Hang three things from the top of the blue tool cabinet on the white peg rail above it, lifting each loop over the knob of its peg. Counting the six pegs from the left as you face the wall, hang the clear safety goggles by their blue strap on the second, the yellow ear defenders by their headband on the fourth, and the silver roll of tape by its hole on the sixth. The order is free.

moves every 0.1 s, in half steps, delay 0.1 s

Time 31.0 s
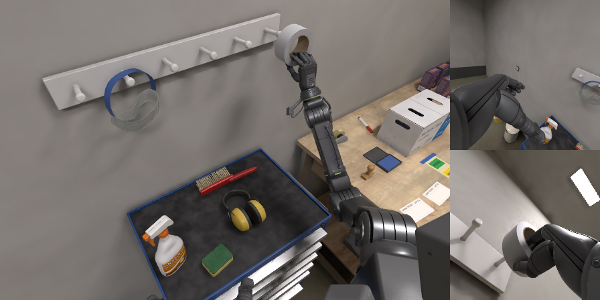C545 R549608461454479586511402482014t513518605i518547605m503543604r489545602l477556592e589687375 L492579274482559579598502521081t513510603i518411604m503410605r489410602l476412586e520581173

Rm500496498
R502496493
R503496492
hold
hold
hold
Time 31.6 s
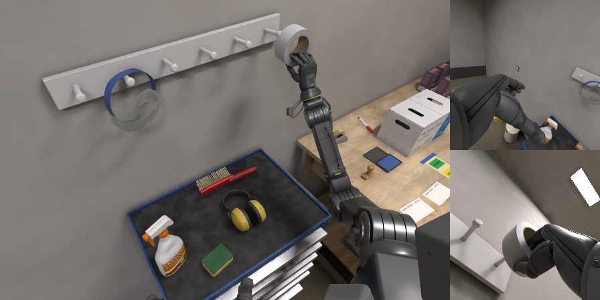C545 R549608460454479586511402482014t513518604i518547605m503543604r489545602l477555591e589687374 L491579274482559579598502521081t513510603i518411604m503410605r489410602l476412586e520581173

R499496501497500500500
R494494505493498498500
R486492515486496496500
R480490523482496495500
R473492535482496495500
R468492545485496495500
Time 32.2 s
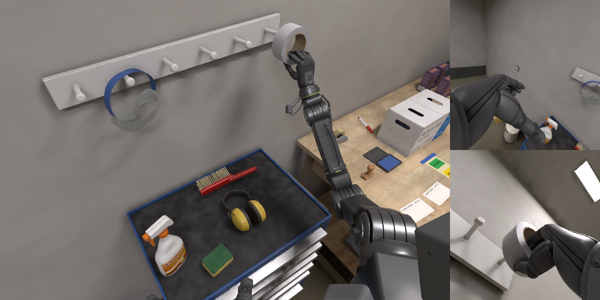C545 R546608463452485587510401489014t513518604i518547605m503543604r489545602l477556591e590685376 L491579274482559579598502521081t513510603i518411604m503410605r489410602l476412586e520581173

R463496555
R462498559
R462502559
R466504555
R472510544
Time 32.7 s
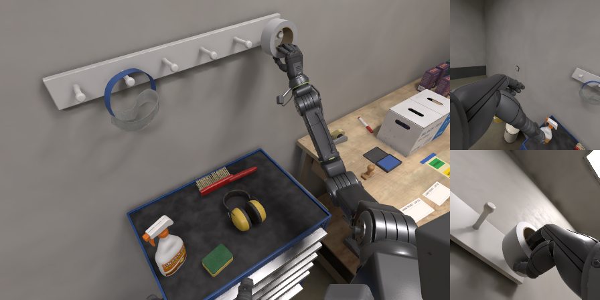C545 R539608475450492586508400496014t513518604i518547605m503543604r489545602l477556591e585677383 L491579274482559579598502521081t513510603i518411604m503410605r489410602l476412586e520581173

R481516530i498481490m501497499
R489520515
R497522506
R500520500
R501514499
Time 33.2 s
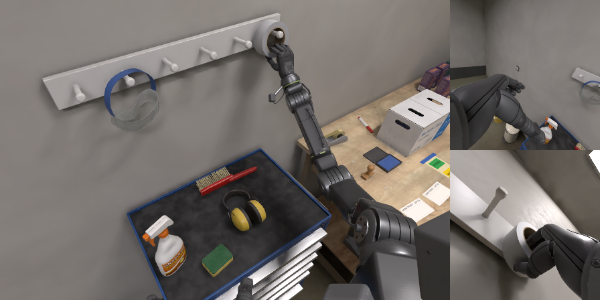C545 R534612482450492586508400495014t512518604i517546605m504543605r489545602l477556591e580674385 L491579274482559579598502521081t513510603i518411604m503410605r489410602l476412586e521581173

Rt500538483i499482491m499498499
R502502496
hold
Ri499481491m500496499
hold
hold
